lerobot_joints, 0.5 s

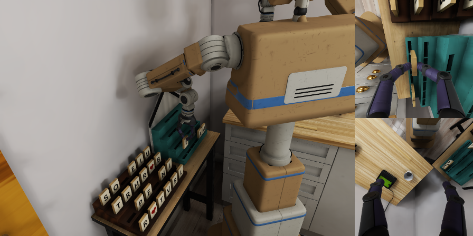R joints 126 3 -106 80 -84 38 73, 397 -101 1304, 0 0 -100, 0 100 0, 126, tips 0 -74 146, 0 74 147. L joints 45 52 -79 112 -77 -40 16, 266 342 940, 7 9 -99, 61 78 12, 7, tips 0 13 145, 0 -11 146. Torso joints 716. Base. Camera -705 515 1646, 85 -12 -51, -18 -98 -6
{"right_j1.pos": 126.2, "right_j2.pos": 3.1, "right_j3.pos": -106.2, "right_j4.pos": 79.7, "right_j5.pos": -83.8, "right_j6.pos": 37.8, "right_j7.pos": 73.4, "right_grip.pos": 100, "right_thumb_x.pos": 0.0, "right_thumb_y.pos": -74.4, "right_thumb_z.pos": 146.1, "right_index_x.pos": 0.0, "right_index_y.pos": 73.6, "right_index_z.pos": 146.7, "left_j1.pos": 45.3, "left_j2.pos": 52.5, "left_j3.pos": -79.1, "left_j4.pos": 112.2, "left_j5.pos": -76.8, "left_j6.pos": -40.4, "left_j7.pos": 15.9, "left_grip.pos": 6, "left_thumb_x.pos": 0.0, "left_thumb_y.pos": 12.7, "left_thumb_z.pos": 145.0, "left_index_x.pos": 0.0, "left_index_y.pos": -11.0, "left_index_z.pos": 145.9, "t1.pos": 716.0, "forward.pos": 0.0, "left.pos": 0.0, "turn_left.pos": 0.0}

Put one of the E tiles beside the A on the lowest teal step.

{"right_j1.pos": 126.3, "right_j2.pos": 3.1, "right_j3.pos": -106.1, "right_j4.pos": 79.8, "right_j5.pos": -83.8, "right_j6.pos": 37.9, "right_j7.pos": 73.6, "right_grip.pos": 100, "right_thumb_x.pos": 0.0, "right_thumb_y.pos": -74.4, "right_thumb_z.pos": 146.1, "right_index_x.pos": 0.0, "right_index_y.pos": 73.6, "right_index_z.pos": 146.8, "left_j1.pos": 54.4, "left_j2.pos": 33.3, "left_j3.pos": -87.6, "left_j4.pos": 87.5, "left_j5.pos": -71.0, "left_j6.pos": -35.1, "left_j7.pos": 11.3, "left_grip.pos": 0, "left_thumb_x.pos": 0.0, "left_thumb_y.pos": 4.3, "left_thumb_z.pos": 141.8, "left_index_x.pos": 0.0, "left_index_y.pos": 2.8, "left_index_z.pos": 140.1, "t1.pos": 715.8, "forward.pos": 0.0, "left.pos": 0.0, "turn_left.pos": 0.0}
